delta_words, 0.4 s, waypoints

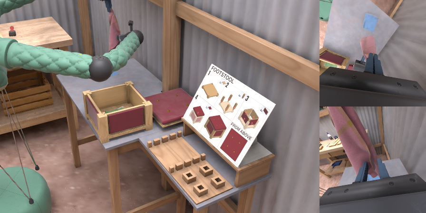R -233 809 2090, -49 31 81, 85 0 52, 27. L -297 646 2125, 12 99 7, 67 -13 73, 2. Base. Camera 1103, 0 53 85, 100 -1 0

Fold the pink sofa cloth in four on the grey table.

R left 2 down 1 away 2 cw 1 close 27 L right 0 tipaway 0 close 2 B500500500
